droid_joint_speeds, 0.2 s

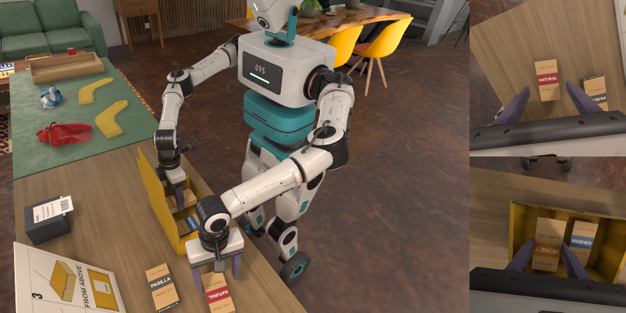R joints 79 -3 -92 52 -97 83 -118, 533 33 60, -1 0 -100, 9 100 0, 61. L joints 91 38 -110 54 -78 75 -94, 593 371 85, 0 0 -100, 96 -29 0, 88. Torso joints 392. Base. Camera 805 728 818, -47 -63 -62, -80 60 0

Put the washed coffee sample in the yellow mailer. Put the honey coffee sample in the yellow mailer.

[-0.21, -0.09, -0.11, -0.23, -0.09, -0.22, -0.10, 0.55, 0.00, 0.00, 0.00, 0.00, 0.00, 0.00, 0.00, 0.31, 0.000, 0.000, 0.000, 0.00]
